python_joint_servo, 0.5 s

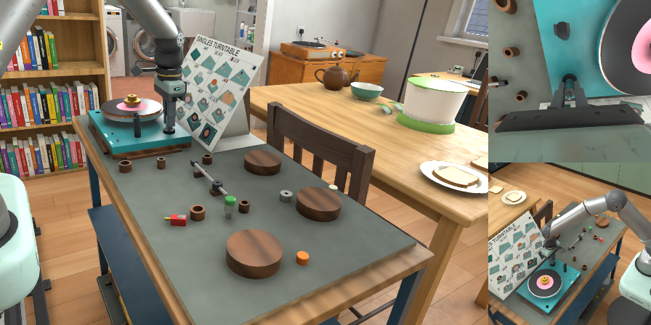R joints -32 36 1 92 -1 52 33, 511 303 887, 0 0 -100, 0 100 0, 17. Torso joints 468. Base. Camera 155 -609 1249, 51 74 -44, 85 -53 8
arm.servo_j([-0.556, 0.629, 0.020, 1.609, -0.013, 0.905, 0.584])
arm.gripper.move(0.017)
torso.move(0.468)
base.move(0.000, 0.000, 0.000)

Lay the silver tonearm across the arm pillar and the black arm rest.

arm.servo_j([-0.556, 0.623, 0.021, 1.606, -0.013, 0.914, 0.584])
arm.gripper.move(0.028)
